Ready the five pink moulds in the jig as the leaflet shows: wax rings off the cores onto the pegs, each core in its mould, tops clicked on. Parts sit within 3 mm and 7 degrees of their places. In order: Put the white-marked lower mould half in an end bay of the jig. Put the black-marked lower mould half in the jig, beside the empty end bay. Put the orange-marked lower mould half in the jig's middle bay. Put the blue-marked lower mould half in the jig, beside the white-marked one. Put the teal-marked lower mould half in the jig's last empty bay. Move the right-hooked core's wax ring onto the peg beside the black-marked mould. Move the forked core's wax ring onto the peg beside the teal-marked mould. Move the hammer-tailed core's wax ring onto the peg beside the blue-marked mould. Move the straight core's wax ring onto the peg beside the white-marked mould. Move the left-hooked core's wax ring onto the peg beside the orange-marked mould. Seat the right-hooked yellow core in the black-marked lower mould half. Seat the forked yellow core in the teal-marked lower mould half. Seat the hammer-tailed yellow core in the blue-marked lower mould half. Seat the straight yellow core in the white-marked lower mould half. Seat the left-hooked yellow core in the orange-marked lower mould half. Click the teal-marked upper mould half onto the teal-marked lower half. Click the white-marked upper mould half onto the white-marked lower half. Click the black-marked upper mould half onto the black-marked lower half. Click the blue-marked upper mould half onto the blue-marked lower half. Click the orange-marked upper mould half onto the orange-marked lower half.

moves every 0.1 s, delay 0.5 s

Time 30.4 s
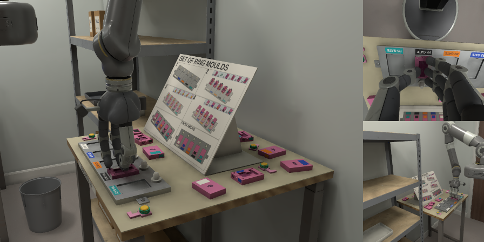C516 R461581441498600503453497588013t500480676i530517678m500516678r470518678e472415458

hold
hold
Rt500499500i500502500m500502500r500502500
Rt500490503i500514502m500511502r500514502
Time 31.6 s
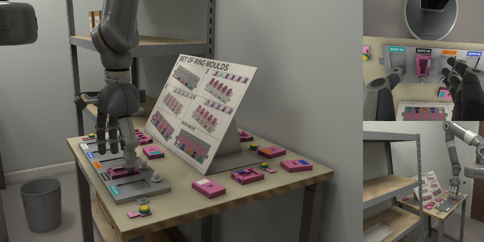C516 R461577441499600502453498588121t500428681i530590678m500572682r470592676e470411458

Rt500512500m500488500
hold
Rt500509499m500489500
Rt500507499m500489499
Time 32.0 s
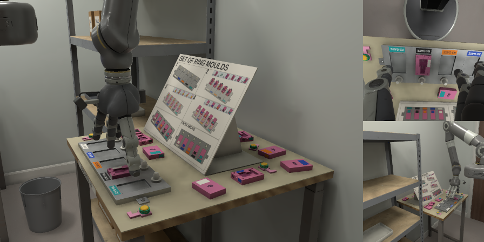C516 R461577441499600502453498588152t500408676i530623659m500590678r470621660e470411458

Rt500507499m500490499
Rt500507500m500489500
Rt500507500m500488500
Rt500507500m500487500
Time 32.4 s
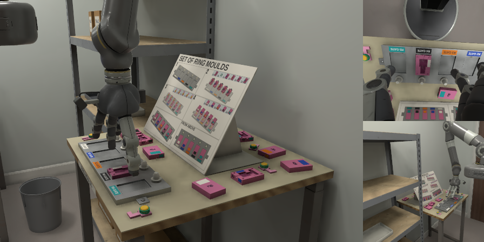C516 R461577441499600502453498588136t500419677i530624657m500579679r470625657e470411458

Rt500508500m500488500
Rt500509500m500488500
Rt500509500m500488495
Rt500509500m500488490
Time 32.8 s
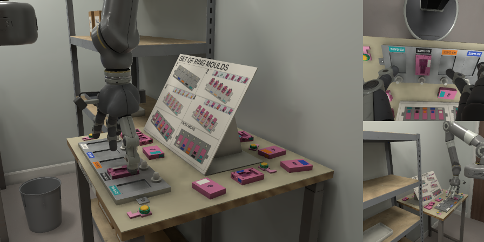C516 R461577441499600502453498588115t500427676i530624657m500565678r470625657e470411458

Rt500510500m500488485
Rt500510500m500496493
Rt500510500m500497494
Rt500511493m500499497
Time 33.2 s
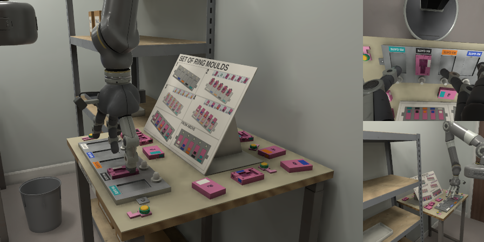C516 R461577441499600502453498588091t500435676i530624657m500550678r470625657e470411458

Rt500512488
Rt500512484
Rt500507496i500500501m500497499
Rt500496505i500501500m500500499
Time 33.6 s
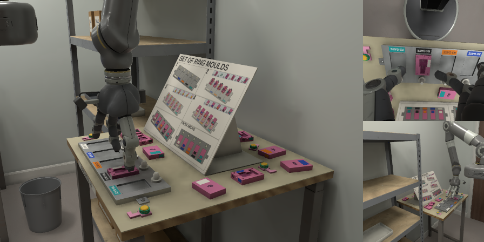C516 R461577441499600502453498588067t500446676i530624657m500537665r470625657e470411458

Rt500498502m500501500
Rt500502495m500501500
Rt500505496i500497502m500494498r500498502
Rt500501496i500499500m500501500r500500499
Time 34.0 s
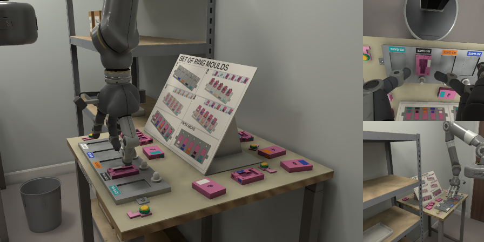C516 R461577441499600502453498588051t500461664i530624657m500535662r470625657e470411458

Rt500500497
Rm500503501r500502498
Rr500503497
Ri500501500r500503497
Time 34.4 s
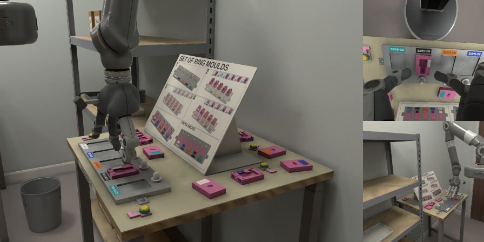C516 R461577441499600502453498588050t500462663i530625657m500535661r470625657e470411458

R500502500r500505496
R500507501r500503497
R500512501
R500514501r500504496
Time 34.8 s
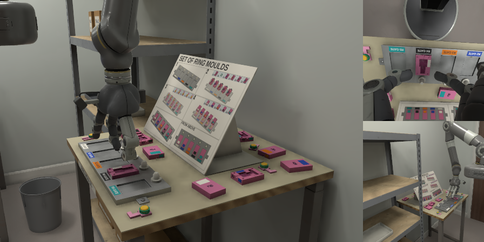C516 R461577441499600502453498588049t500463659i530624657m500535661r470621660e470411458

R500513501
Rr500505496
R499501500500501500500r500505496
hold
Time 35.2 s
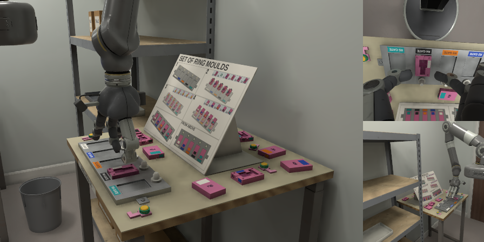C516 R461580441499600502453498588049t500462660i530625657m500535661r470620661e472415460

Rr500501499
R500501500r500501499
R500506500
R500510499500501500500
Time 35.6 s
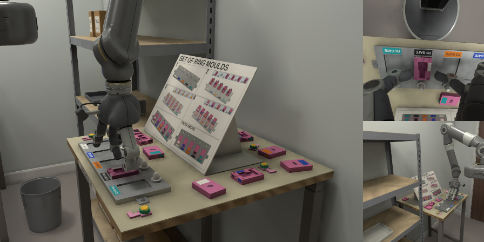C516 R461584442499600502454498589049t500462660i530625657m500535661r470624658e473419462

R500511499
R501511500
R500508500
R500504500
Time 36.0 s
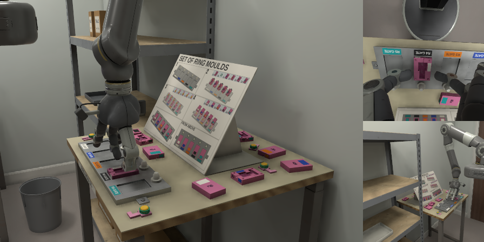C516 R461585442499600502454498589049t500462660i530625657m500535661r470623658e474420462

hold
hold
Rt500505499m500495499
hold
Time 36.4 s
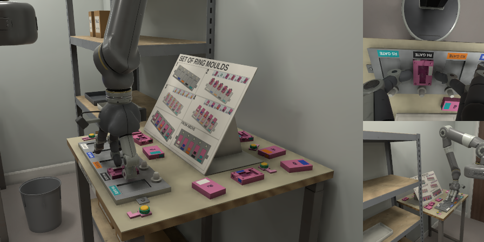C516 R461589442499600502455498589049t500462660i530625657m500535661r470623658e476425463

hold
Rt500498500m500494500
Rt500499500m500497499r500501499
Rt500501499i500497503m500494497r500498501
Rt500505498i500492507m500492496r500494505
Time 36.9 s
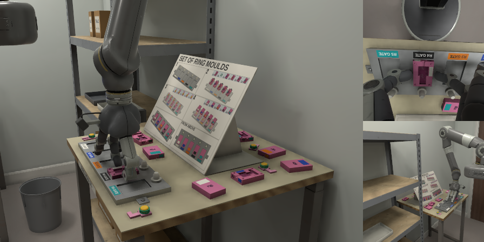C516 R461590441499600502455498589045t500464659i530625657m500533661r470623658e476425464

Rt500506498i500491508r500492507
Rt500506497i500491507m500492497r500493505
R500498500t500506498i500492506m500493499r500495504
R500497500t500504499i500496503m500495500r500497502
R500496500m500495499
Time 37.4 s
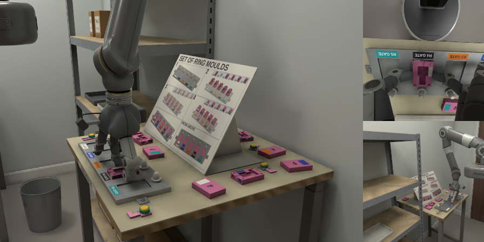C516 R461590442499600502455498589041t500464659i530624658m500529660r470620661e476425464

R500494500i500500499r500501499
R500493500i500502498r500501499
R499493499i500501499
Rt500503499i500497502m500495499r500498501
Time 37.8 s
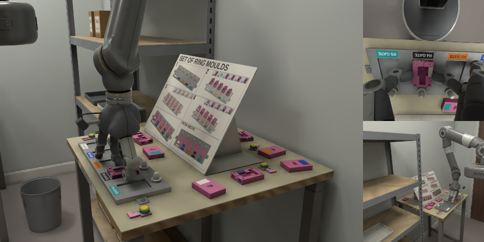C516 R461589442499600502455498589039t500466658i530613667m500528660r470613667e476425463

R500499500t500500501i500502499m500501501r500503497
Rt500504501i500512490m500497502r500513490
Rt500505500m500497501
Rt500506500m500496501
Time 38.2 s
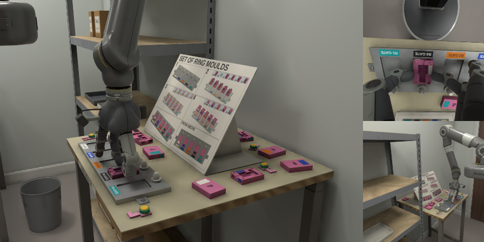C516 R461586442499600502455498589033t500468657i530613666m500525659r470612667e474421462

Rt500505500m500495500
Rt500504500m500495500
Rt500504500m500495500
Rt500504500m500495500
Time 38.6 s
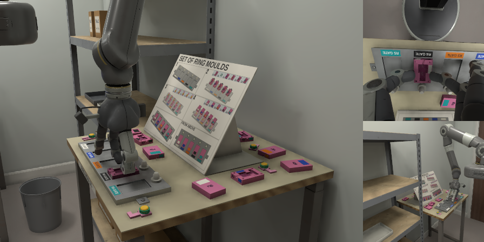C516 R461586441499600502455498589028t500471658i530618662m500522660r470620661e474421462

Rt500504500m500495500
Rt500505500m500495500
Rt500505500m500495500
Rt500505499m500495500
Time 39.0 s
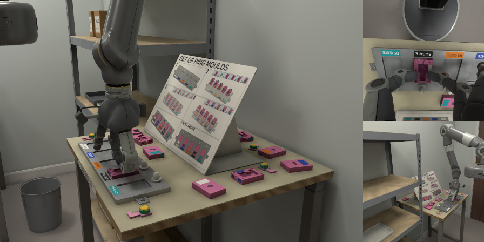C516 R461586441499600502455498589017t500476658i530624657m500517660r470624658e474421462

Rt500505499
Rt500496499m500511500
Rt500486501m500520500
Rt500478502m500526501
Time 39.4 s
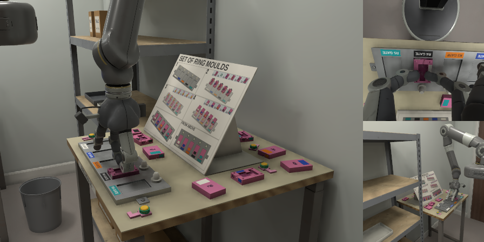C516 R461586441499600502455498589007t500481659i530624657m500511660r470624658e474421462

hold
hold
Rt500495500
hold
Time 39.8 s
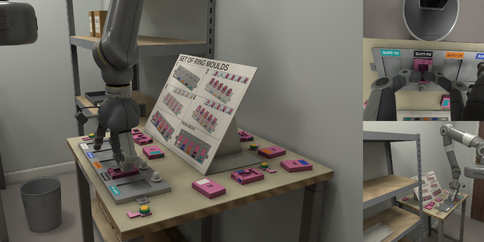C516 R461586441499600502455498589007t500482658i530624657m500513660r470624658e474421462

R501500499499500499500
R502500498498500499500
hold
hold
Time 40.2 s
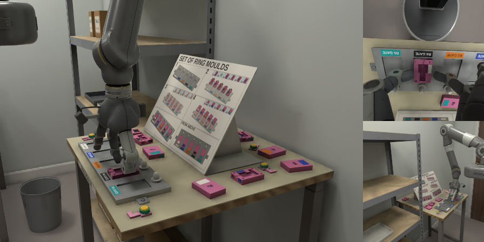C516 R461586441499600502455498589047t500464659i530624657m500534661r470624658e474421462

hold
R500504500
R500509500
R500509500
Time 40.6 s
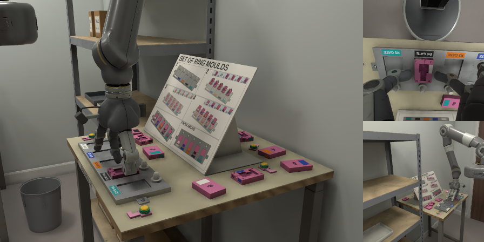C516 R462586441500600500455500589049t500462659i530624657m500535661r470624658e474421464

R500507500
R500505500
R500503500
R500503500m500501501
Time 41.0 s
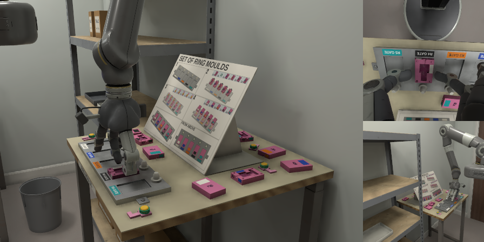C516 R462587441500600500455500589049t500462659i530624657m500535661r470624658e474424465

hold
hold
R500502500t500505499m500495500
R500501500
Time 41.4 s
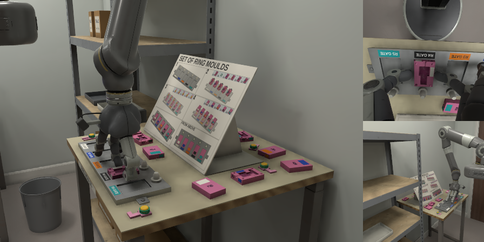C516 R462590441500600500455500589049t500462659i530624657m500535661r470624658e475426466

hold
R500500499m500498500
Rt500503499i500499501m500497499
Rt500505499i500496504m500494498r500497503
Ri500493506r500493506
R500501500i500492506r500491508
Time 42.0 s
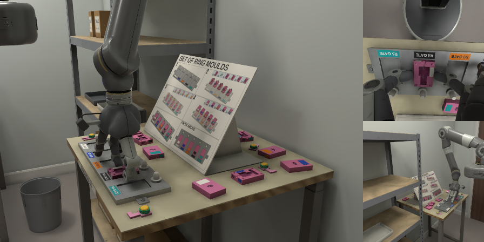C516 R462590441500600500455500589043t500466658i530624657m500532660r470624658e475426466

Ri500492506r500492507
Ri500492506r500493506
Ri500492505r500493505
Ri500492505
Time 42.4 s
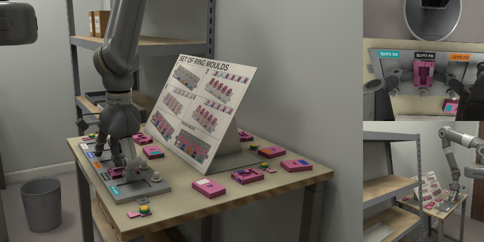C516 R462590441500600500455500589041t500467658i530622659m500531660r470623659e475426466

Ri500492505
hold
hold
Ri500493504
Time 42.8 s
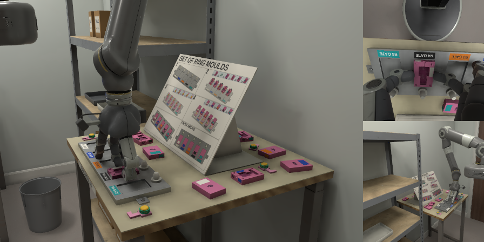C516 R462590441499600501455499589040t500468658i530616664m500531660r470617664e476426465

R501501499
hold
R501501499
hold
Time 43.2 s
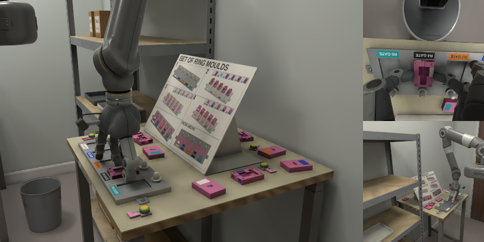C516 R461590441499600502455498589040t500468658i530613666m500531660r470613666e476425463

R500500499
hold
hold
R500500500
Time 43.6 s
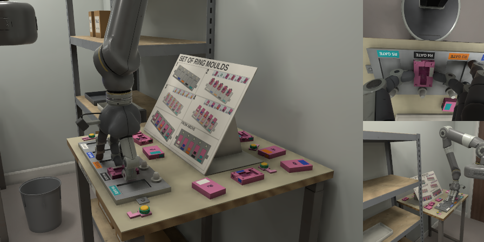C516 R462589441499600502455498589040t500468658i530610667m500531660r470612667e476425463

hold
R501500499
R501500499
R500499500i500497503
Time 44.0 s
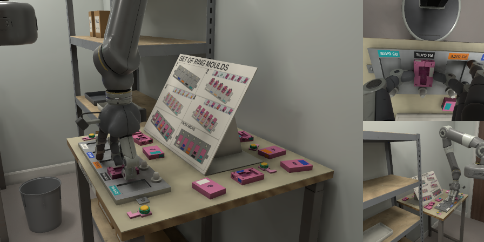C516 R461589441499600502455498589040t500468658i530609668m500531660r470611668e476425463

R500499500
R500499500i500495503
R500499500i500492504
hold
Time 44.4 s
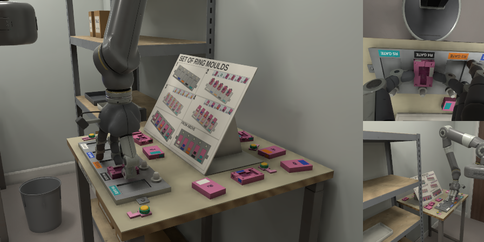C516 R462589441499600501455499589040t500468658i530608668m500531660r470610669e475424464

hold
hold
R501499499
R501497499
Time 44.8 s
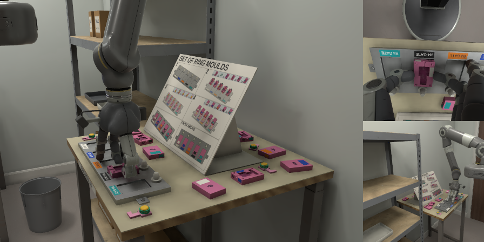C516 R462588441499600501455499589040t500468658i530605671m500531660r470608670e475424464

R500496500
R499495501
R497494504
R495494508
R492494516
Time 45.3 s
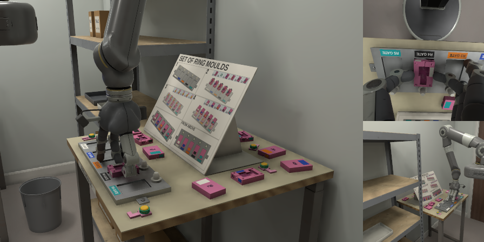C516 R462587441499600500455499589040t500468658i530601673m500531660r470607671e474423464

R488496524
R483498532501500500500
R480498538
R479499540
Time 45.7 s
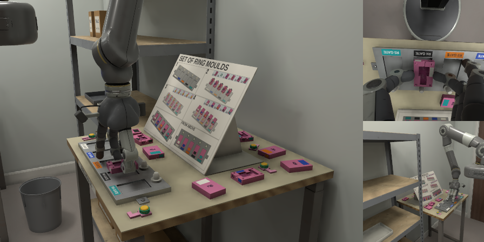C516 R461585443500600500455500589040t500468658i530600673m500531660r470607671e472420466

R478500541501500501500
R478500542
R479500541
R479500541501499501500
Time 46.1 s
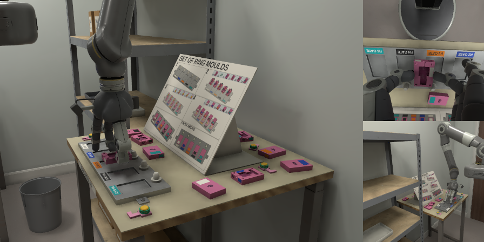C516 R454583456500600501455499589040t500468658i530600673m500531660r470607671e464418477

R479501539
R483501533501500500500
R486502526501500500500
R490502518
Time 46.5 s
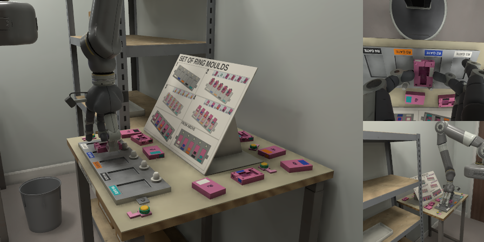C516 R444583475499600501455498589040t500468658i530600673m500531660r470607671e452417490

R494502511
R497501505
hold
hold
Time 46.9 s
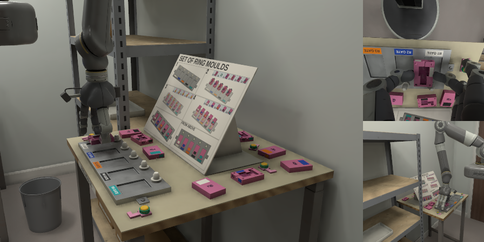C516 R436584490499600502455497589040t500468658i530600673m500531660r470607671e442417498

hold
R501503499
R501506499
R501508500
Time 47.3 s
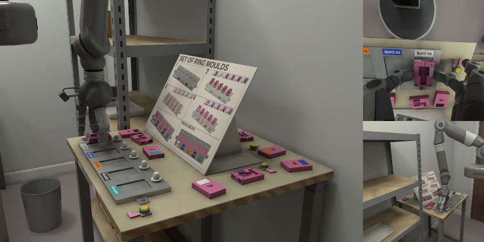C516 R434585493499600503454497589040t500468658i530600673m500531660r470607671e440417499

R501508500
R500506499
R500503500
hold
